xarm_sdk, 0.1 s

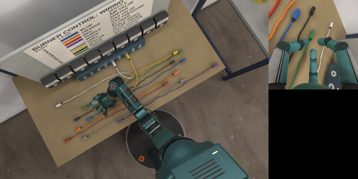R 450 239 51, 24 79 -56, 91 1 42, 25, tips 0 -21 152, 18 11 153, -18 10 153. Base. Camera 269 62 1281, 11 -6 -99, -51 -86 0
arm.set_servo_cartesian([450.2, 239.1, 50.5, 143.5, -45.7, 118.8])
arm.set_gripper_position(142)
arm.move_thumb(0.0, -20.6, 152.2)
arm.move_index(18.3, 10.6, 152.9)
arm.move_middle(-17.5, 10.1, 152.7)
base.move(0.0, 0.0, 0.0)

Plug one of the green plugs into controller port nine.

arm.set_servo_cartesian([452.5, 245.8, 49.5, 143.9, -46.1, 120.5])
arm.set_gripper_position(141)
arm.move_thumb(0.0, -20.7, 152.2)
arm.move_index(18.9, 11.1, 152.4)
arm.move_middle(-17.5, 10.0, 152.8)
base.move(0.2, 0.0, 0.0)
